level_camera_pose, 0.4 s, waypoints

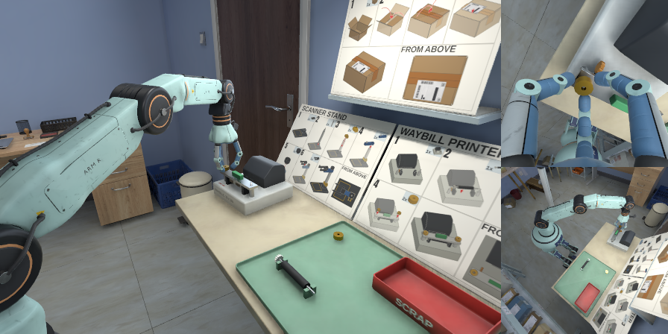R -103 381 964, 0 100 0, 60 0 -80, 30, tips 0 -23 147, 20 12 147, -20 12 147. Base. Camera 488, -2 37 93, 100 5 0
R474595491500600500560500420030t500500500i500500500m500500500 B500500500

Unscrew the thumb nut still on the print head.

R474595491500600500486500401019t500505500i494496500m504497500
